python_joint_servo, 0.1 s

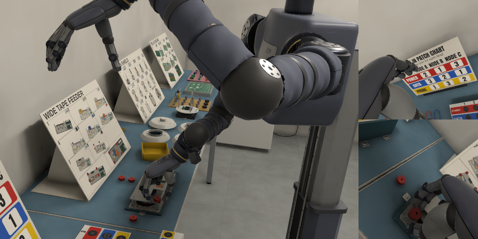R joints 13 17 -63 112 -13 -85 64, 381 -7 50, -1 1 -100, 100 2 -1, 26, tips 15 26 124, 24 68 125, 7 68 125, -10 40 66, -22 39 60. L joints 92 51 -58 103 70 -98 44, 560 254 503, 0 0 -100, -100 0 0, 96, tips 15 12 123, 21 -106 124, 4 -106 125, -13 -107 122, -28 -104 102. Torso joints 862. Base. Camera 475 1068 699, -12 -93 -35, -99 10 7
right.servo_j([0.225, 0.299, -1.097, 1.949, -0.230, -1.483, 1.117])
right.gripper.move(0.026)
right.move_thumb(0.015, 0.026, 0.124)
right.move_index(0.024, 0.068, 0.125)
right.move_middle(0.007, 0.068, 0.125)
right.move_ring(-0.010, 0.040, 0.066)
right.move_little(-0.022, 0.039, 0.060)
left.servo_j([1.601, 0.889, -1.007, 1.796, 1.218, -1.709, 0.774])
left.gripper.move(0.096)
left.move_thumb(0.015, 0.012, 0.123)
left.move_index(0.021, -0.106, 0.124)
left.move_middle(0.004, -0.106, 0.125)
left.move_ring(-0.013, -0.107, 0.122)
left.move_little(-0.028, -0.104, 0.102)
torso.move(0.862)
base.move(0.000, 0.000, 0.000)

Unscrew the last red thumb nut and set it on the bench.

right.servo_j([0.151, 0.098, -1.030, 1.830, -0.471, -1.740, 1.384])
right.move_middle(0.007, 0.067, 0.125)
right.move_little(-0.021, 0.039, 0.060)
left.servo_j([1.600, 0.889, -1.007, 1.797, 1.218, -1.708, 0.775])
